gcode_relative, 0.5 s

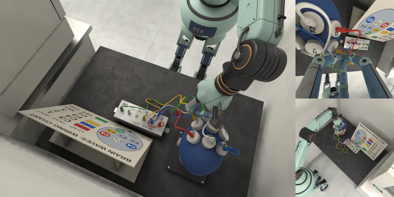R 641 80 287, 15 -27 -95, -34 -92 20, 5, tips 0 -18 147, 6 1 143, -7 0 143. Base. Camera 897 37 839, -39 -17 -91, -39 92 -1

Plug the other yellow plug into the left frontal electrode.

G91 G1 X3.7 Y6.5 Z-5.7 A0.0 B0.0 C0.0 S3.2
